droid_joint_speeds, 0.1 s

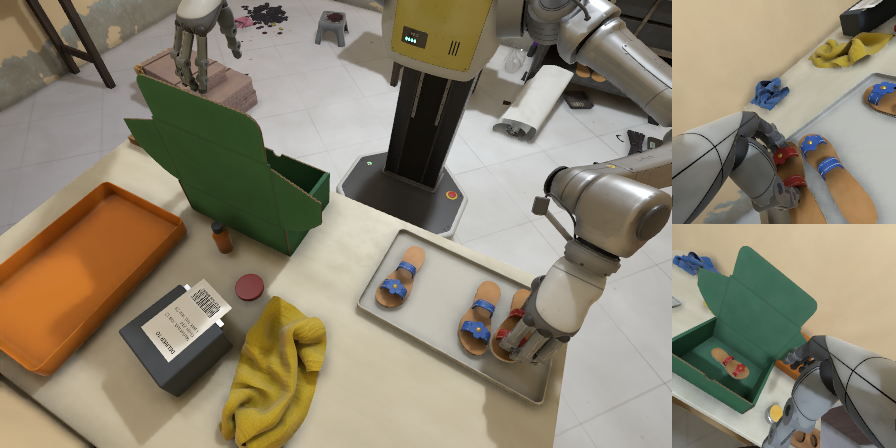R joints 67 73 -30 108 -106 94 -136, 585 -277 240, 0 0 -100, 100 0 0, 104, tips 9 -10 133, 25 112 135, 7 113 135, -11 113 131. L joints 52 70 -48 103 59 -63 42, 714 380 57, 0 0 -100, -100 8 0, 56, tips 13 -16 134, 25 -87 136, 6 -88 135, -12 -83 132. Torso joints 576. Base. Camera 1038 203 619, -52 -26 -81, -47 88 2

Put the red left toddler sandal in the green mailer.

[0.00, 0.00, 0.00, 0.00, 0.00, 0.00, 0.00, 0.00, 0.000, 0.000, 0.000, 0.000, 0.000, 0.000, 0.000, 0.000, 0.000, 0.000, 0.000, 0.000, 0.20, -0.15, 0.01, 0.22, 0.19, -0.12, -0.27, 0.61, 0.000, 0.000, 0.000, 0.000, 0.000, 0.000, 0.000, 0.000, 0.000, 0.000, 0.000, 0.000, 0.000, 0.000, 0.000, 0.00]
